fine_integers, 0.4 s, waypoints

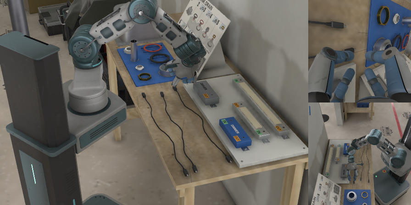R 530 -53 68, 33 53 -78, 89 10 44, 40, tips 0 -30 158, 30 0 157, 0 30 157, -30 0 157. Base. Camera -936 -1148 1092, 65 55 -53, 63 -77 -2
53030,-5256,6757,-17941,-22725,-10060,4032,0,-2967,15776,2964,0,15740,0,2965,15739,-2963,0,15739,0,0,0

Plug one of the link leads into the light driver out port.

52820,-3348,3872,-17538,-22333,-11118,4045,0,-3015,15694,2957,0,15709,0,2957,15708,-2957,0,15709,1,0,-1
